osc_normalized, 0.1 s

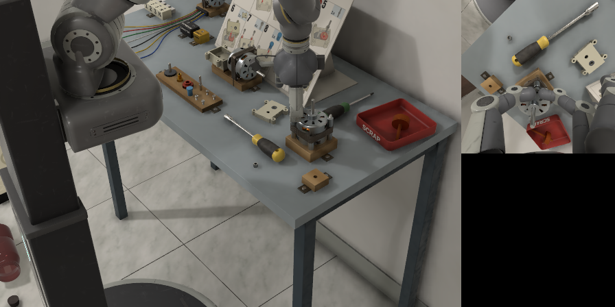R 506 -8 100, 0 0 -100, 48 88 0, 3, tips 0 -16 158, 30 118 162, 0 10 160, -30 116 165. Camera -217 -1133 1046, 34 70 -62, 88 -47 -4

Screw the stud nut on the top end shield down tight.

[0.001, -0.002, 0.002, 0.000, 0.000, -0.343, 1.00, 0.000, 0.000, 0.000, 0.000, 0.000, 0.000, 0.000, 0.000, 0.000, 0.000, 0.000, 0.000]
